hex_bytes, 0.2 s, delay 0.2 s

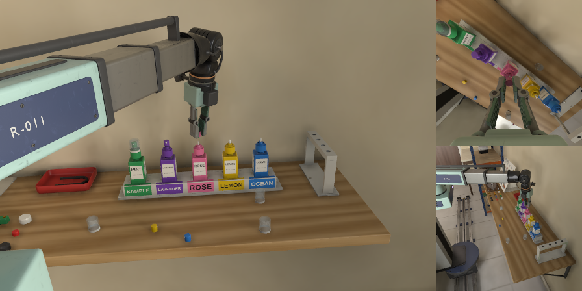R -63 348 895, -12 99 12, 73 0 68, 13. Camera 530, -1 40 92, 100 3 0

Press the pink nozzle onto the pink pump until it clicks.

7F47FE846800800800FEB
